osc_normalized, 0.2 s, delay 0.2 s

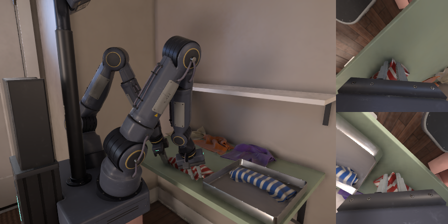R 383 -219 25, 41 0 -91, -65 71 -29, 22. L 384 -10 25, 40 1 -92, 65 71 29, 22. Base. Camera -248 -771 489, 64 74 -22, 76 -65 -1

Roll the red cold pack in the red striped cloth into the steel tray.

[-0.028, -0.006, -0.004, -0.007, 0.019, 0.000, 0.59, -0.022, -0.008, -0.003, -0.004, 0.020, 0.000, 0.60, 0.000, 0.000, 0.000]
